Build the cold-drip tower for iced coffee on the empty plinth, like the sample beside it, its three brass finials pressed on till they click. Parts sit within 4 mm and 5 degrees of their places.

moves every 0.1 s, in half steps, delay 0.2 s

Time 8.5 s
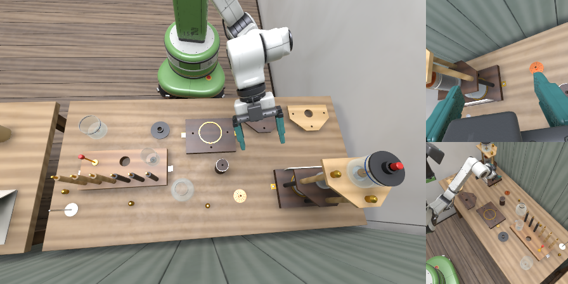C571 R541624289533564431408538492094e533633398

Re444530479
Re446526480
R500500500e448522479
Re449518480
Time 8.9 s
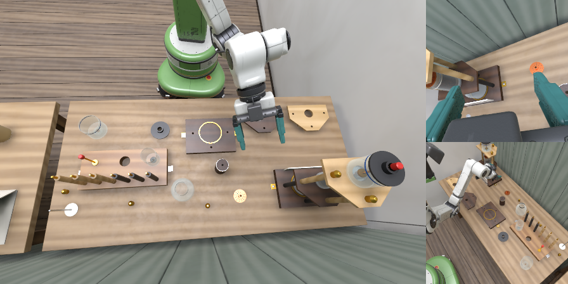C571 R541624289533564431408538492094e518642393

Re452516481
Re454512480
Re456510481
hold
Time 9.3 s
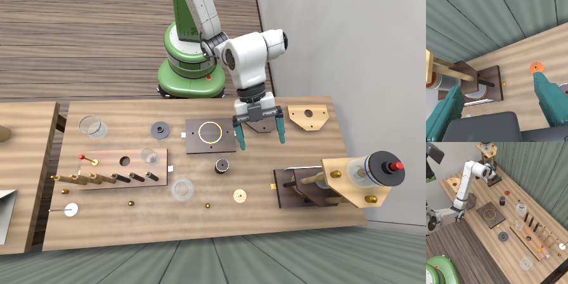C571 R541624289533564431408538492094e510644390

hold
hold
hold
R502494499499498498500
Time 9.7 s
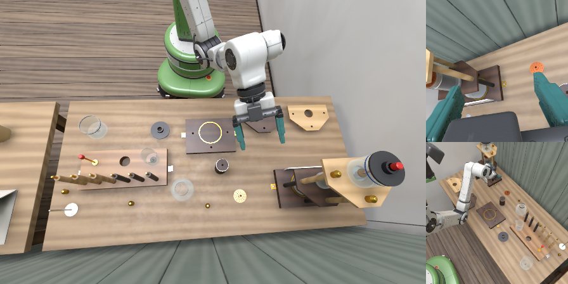C571 R541624289533564431408538491094e505645387

R507484496498496497500e493496490
R512472492497496495500e491494482
R518462491494496494500e492490477
R522452490493494493500e494486473
R525442486492490491500e490482466
